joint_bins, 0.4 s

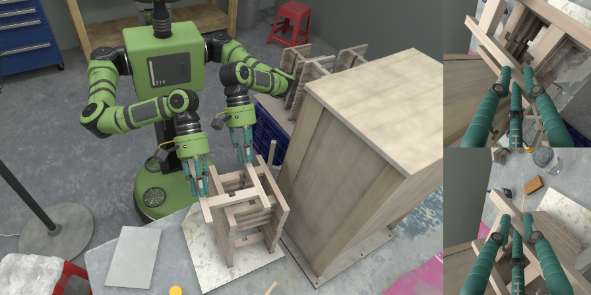R joints 89 12 -63 80 -139 93 87, 667 -42 349, 73 -3 -68, -37 -85 -37, 21. L joints 87 28 -58 100 -126 101 24, 599 112 349, 65 -2 -76, -42 -85 -33, 21. Torso joints 670. Camera 1057 -150 976, -61 25 -75, 33 94 4

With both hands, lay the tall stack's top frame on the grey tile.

118 171 136 165 131 142 137 0 133 91 118 102 126 115 123 1 128
